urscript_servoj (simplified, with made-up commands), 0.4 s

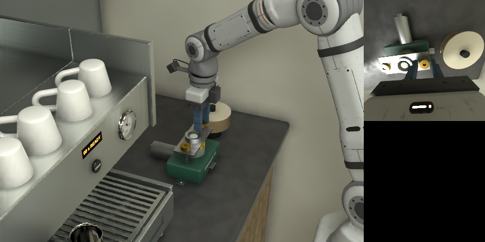R joints 24 21 106 0 54 -20, 515 -203 101, 0 0 -100, -7 -100 0, 34. Torso joints 502. Base. Camera 121 906 864, 32 -78 -54, -93 -37 0
servoj([0.4203, 0.3605, 1.8422, -0.0002, 0.9374, -0.3492])
rq_move(176)
set_torso([0.502])
set_base([0.000, 0.000, 0.0000])

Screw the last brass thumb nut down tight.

servoj([0.4193, 0.3607, 1.8419, -0.0043, 0.9376, -1.3064])
